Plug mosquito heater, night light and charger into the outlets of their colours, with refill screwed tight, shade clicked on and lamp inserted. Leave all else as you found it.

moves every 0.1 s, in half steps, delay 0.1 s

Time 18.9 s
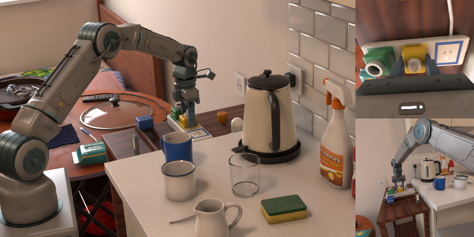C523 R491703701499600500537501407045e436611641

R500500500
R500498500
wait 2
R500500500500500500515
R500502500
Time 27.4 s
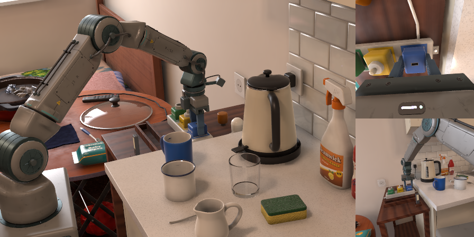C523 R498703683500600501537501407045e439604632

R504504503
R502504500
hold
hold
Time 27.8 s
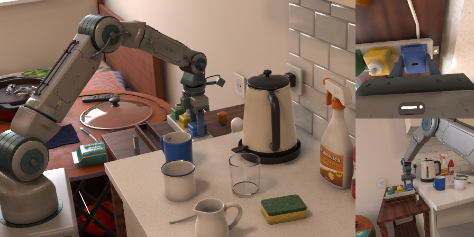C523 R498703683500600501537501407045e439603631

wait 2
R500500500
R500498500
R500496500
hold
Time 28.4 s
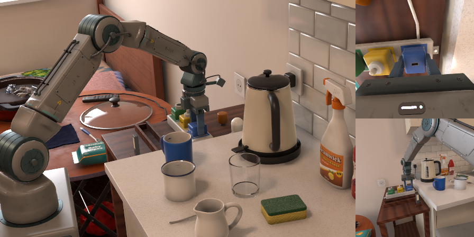C523 R498703683500600501537501407045e439603631

hold
R500500500500500500515
hold
R500498500
R500492498
R500474500
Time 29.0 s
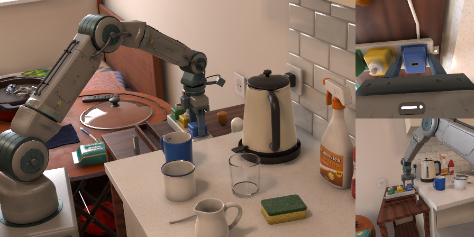C523 R498703683500600501537501407060e439603631

R503454505500498500500
R520444529503488494500
R539448556506478489500
R550468574508472487500
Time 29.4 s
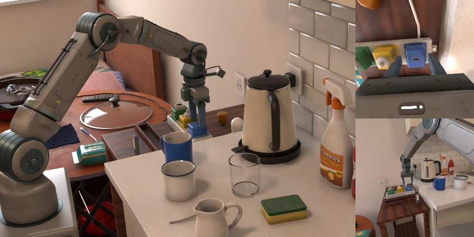C523 R499695685502600502540501408060e438602630

R554488578510470485500
R555504580510470485500
R554514578510470485500
R548524573508474487500
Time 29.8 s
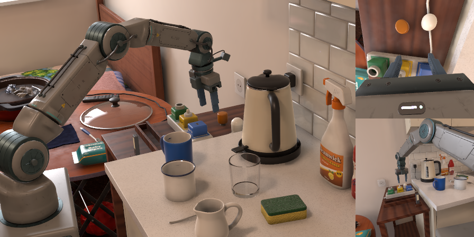C523 R510691701510599509558502419060e443612636

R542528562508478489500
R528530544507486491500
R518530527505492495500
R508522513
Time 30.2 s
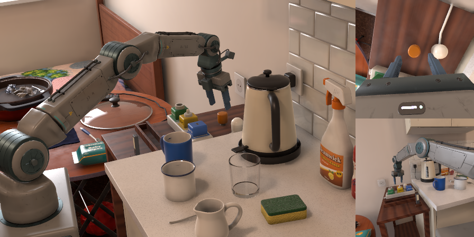C523 R519696714516597516570500429060e449627642

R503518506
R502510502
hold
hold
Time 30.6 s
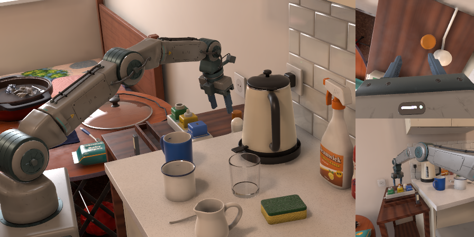C523 R520700716516597517571500430060e450631643

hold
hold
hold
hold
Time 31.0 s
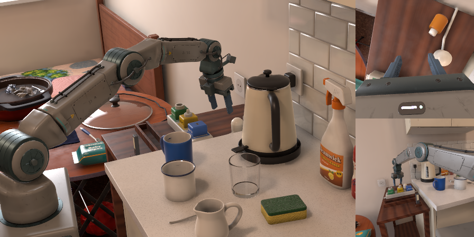C523 R520700716516597517571500430060e450631643

R500496500
R506492501
R524484503500502498500
R542480504503506494497
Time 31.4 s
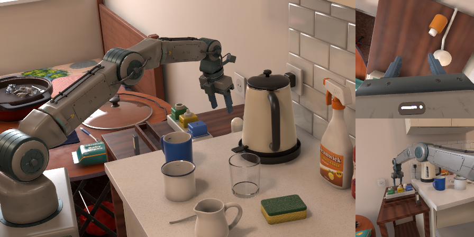C523 R520699716517597517571500430060e450632643

R546484504506514487500
R542490504509524481500
R536492505511528477500
R536494505514528476500
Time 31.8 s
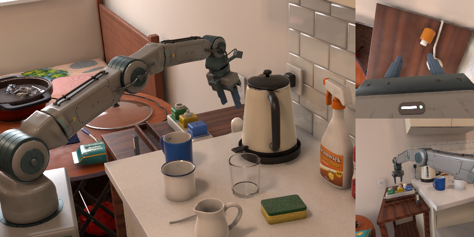C523 R529696717526595519564498423057e451637644

R534496503512528475500
R532498502511530477496
R532500502511530477500
R532500500512528475497
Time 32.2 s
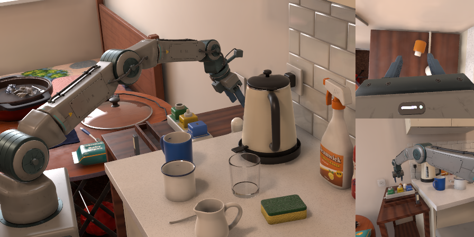C523 R536696718545587519546495411055e447632646

R530502500512528475500
R530506502511528477500
R530516502511526479500
R526522500508522483500
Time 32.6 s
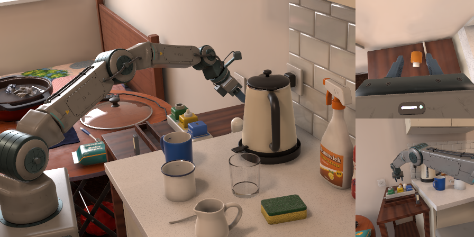C523 R542696718561578515528497404052e442635651

R514522500506514489500
R506516501
R502510500
R500506498
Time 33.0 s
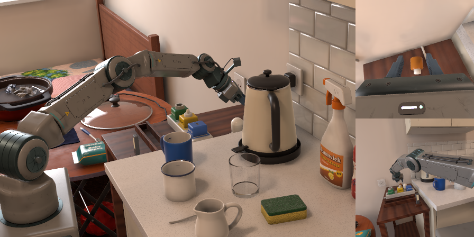C523 R546700719570570511515500401052e441641654

hold
hold
R500500498
hold
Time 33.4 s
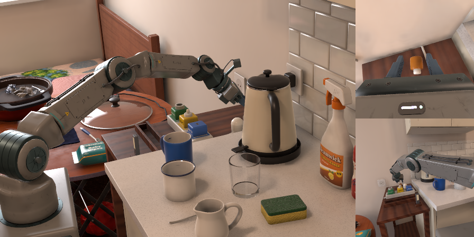C523 R546701719570570511515500401052e441641654

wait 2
R500504498
R501510496
R501526496500498500500
R500540498
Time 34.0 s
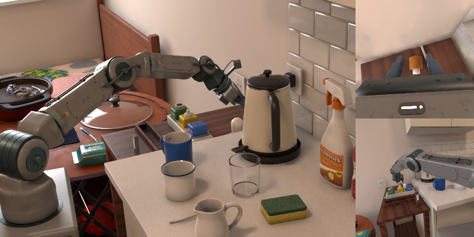C523 R546702718570570511515500401052e441641654

R500542500
R500530500
R500514500
R500506498
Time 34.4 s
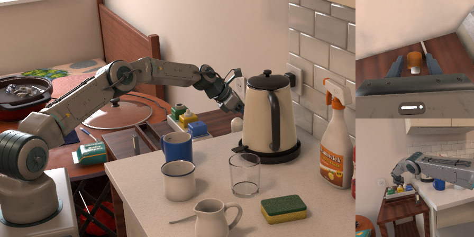C523 R546709718570570511516500401052e441645655

hold
R500500500500500500478
hold
hold
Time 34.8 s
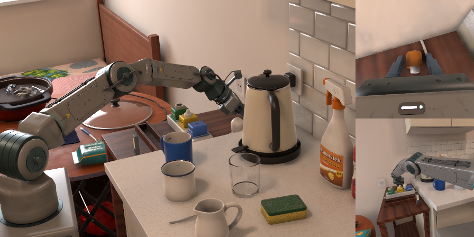C523 R546710718570570511516500401040e441645655

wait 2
R500496500500500500495
R500488500
R498466498
R492444497
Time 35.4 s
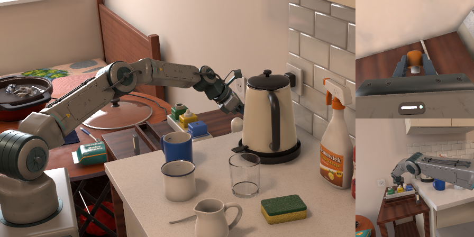C523 R546710718570570511516500401033e441645655

R473424492500498500500
R449418487500496500500
R426426480500494500500
R413444476500494502500
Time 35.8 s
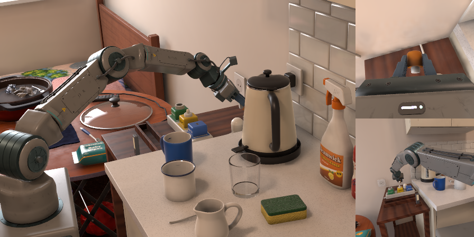C523 R541696716570570513518500402033e435630654

R405460475500494502500
R401468474500494500500
R397474473500492500500
R397480473498492500500
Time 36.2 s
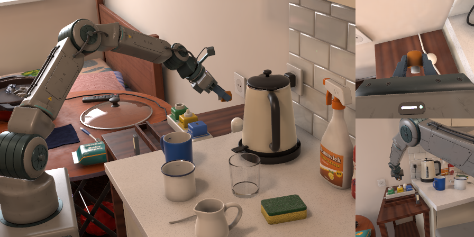C523 R522686711569570516523500403033e418610652

R397486471498492502500
R397492471500492502500
R397496471500492500500
R397500473500492500500
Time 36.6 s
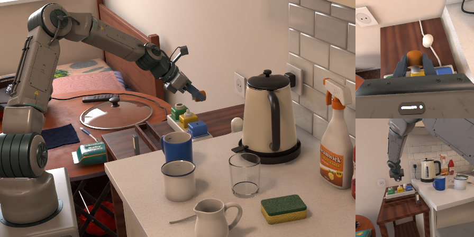C523 R500683705568571521529500404033e400598646

R394504475498492500500
R397508473500492500500
R397514473500492500500
R399520474500492500500
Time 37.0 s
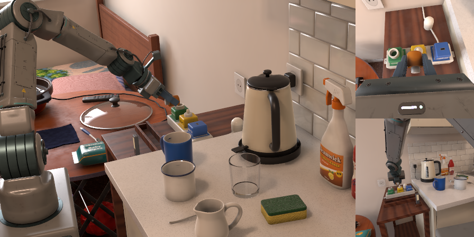C523 R481683700567570524534500406033e381592641

R399526474498492500500
R401532474498492500500
R407544475500494500500
R414554478500494502500
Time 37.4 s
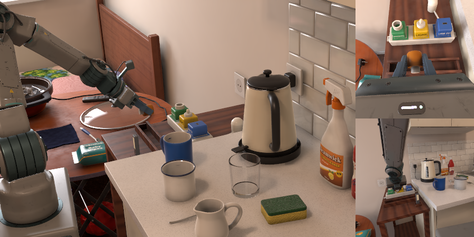C523 R457688694565570529541500409033e363592637

R432566482500494502500
R453572487500494500500
R477566495
R492550499
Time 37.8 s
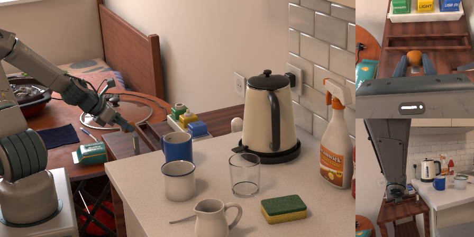C523 R443699690564571531544500410033e349600639

R500532500
R500520498
R498512500
R500506500
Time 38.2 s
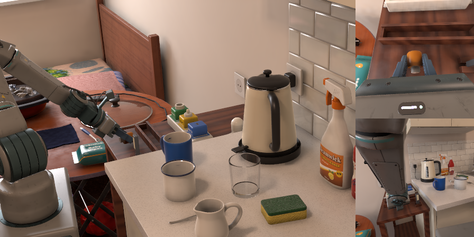C523 R441709690564570532545500411033e347607644

hold
hold
hold
R500500500500498500524
R500502500500500502500
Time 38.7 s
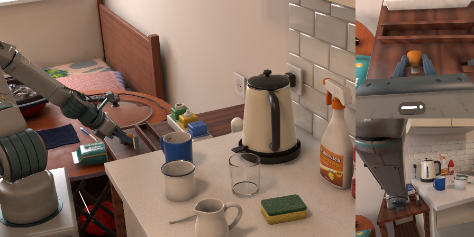C523 R441710690563570532545500411033e347607645

R500498498495500509500
R500494498489500519500
R500494498486500528500
R500496498483500534500
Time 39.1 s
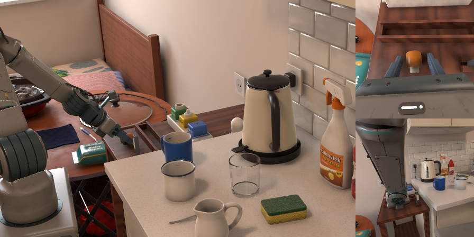C523 R441710690559576529545499411057e355601643

R500494498483500536500
R500494498483500536500e645452460
R500496500480500540500e630474468
R498498500478500545500
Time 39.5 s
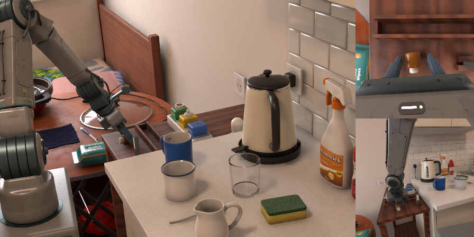C523 R441709689538590519545500411057e385587635

R496498497477500551500
R494500497474500555500
R494502499474500555500
R496504499474500555500
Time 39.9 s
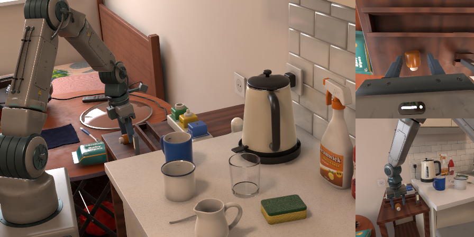C523 R441708689510599505545500411057e408588632

R497504495474500555500
R497502495474500553500
R494502497475500549500
R494502497478500545500
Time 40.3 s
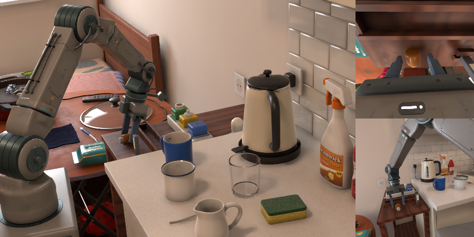C523 R440708689472595486545500411057e424599638

R496504497478500543500
R497504495480500540500
R496504497483500534500
R496506497486500526500
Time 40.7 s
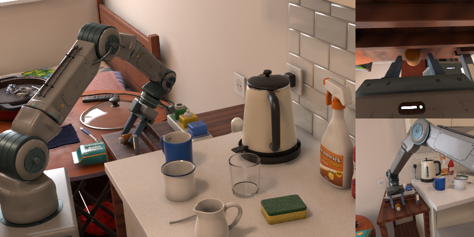C523 R439709689441575470545500411057e436614644

R498506498492500517500
hold
R500500500500500502500
R498500500
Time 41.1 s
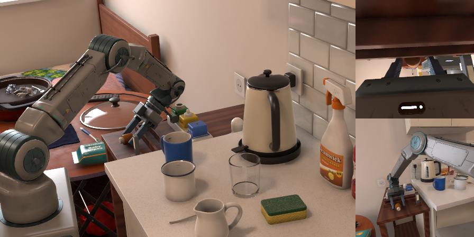C523 R439710688432565466545500411057e440622646

hold
hold
R499504504498500500490
R499506508498500500472
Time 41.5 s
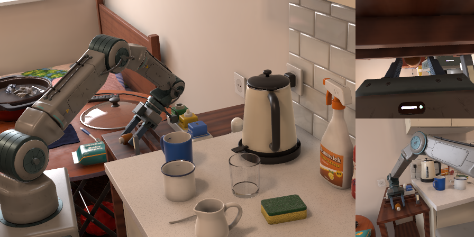C523 R439710688432565466545501411057e440622646

R499506506
hold
hold
R500502500500502500495
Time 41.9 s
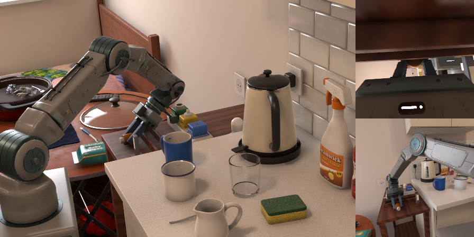C523 R438710689432564465545500411033e440624647

R500498500
R502492500500500500500
R509472505
R520454513505498497500
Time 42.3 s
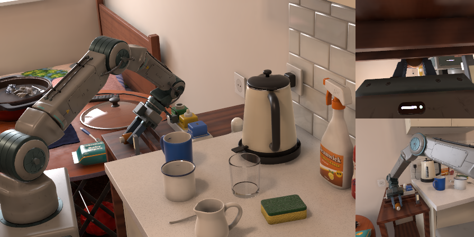C523 R439709690432564465545500411033e440624647

R543444526522494475500
R563444537539488451500
R572448546551482436500
R576456549554480431500
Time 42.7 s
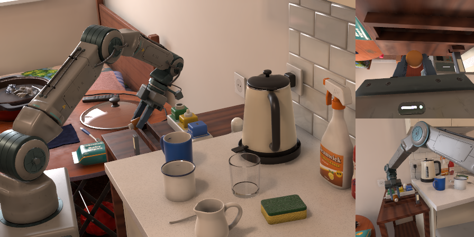C523 R449698696450583476551506414033e437614644

R578462551554480431500
R578462551556482431500
R580462552558482429500
R581462554556482429500
